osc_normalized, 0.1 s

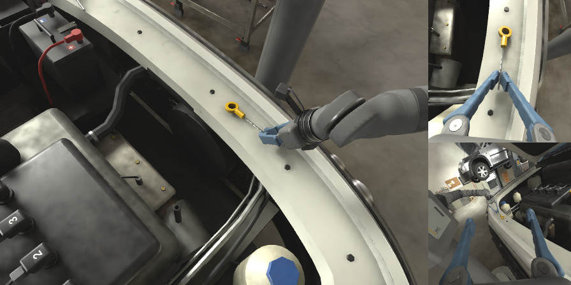R 364 -245 1139, 26 96 -12, 93 -28 -22, 124. L 410 336 874, 5 -48 -87, -100 -9 0, 2. Camera 765 539 1481, -33 -37 -87, -82 56 7

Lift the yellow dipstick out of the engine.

[0.000, 0.000, 0.000, 0.000, 0.000, 0.000, -1.00, 0.000, 0.000, 0.000, 0.000, 0.000, 0.000, 1.00]
